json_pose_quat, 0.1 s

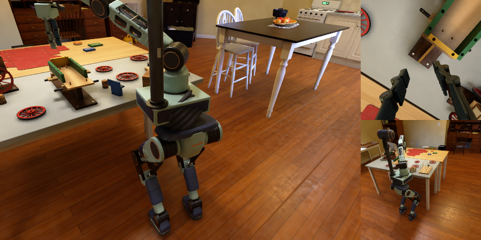R 522 430 1032, 0 0 -100, -89 45 0, 51. Base. Camera -789 444 1320, 73 -43 -54, -49 -87 3
{"arm": {"position": [0.522, 0.430, 1.032], "rotation": [0.001, -0.525, 0.851, 0.001], "gripper": 0.051}, "base": [0.000, 0.000, 0.000]}

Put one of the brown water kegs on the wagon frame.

{"arm": {"rotation": [0.002, -0.525, 0.851, 0.002]}, "base": [0.000, 0.001, 0.002]}
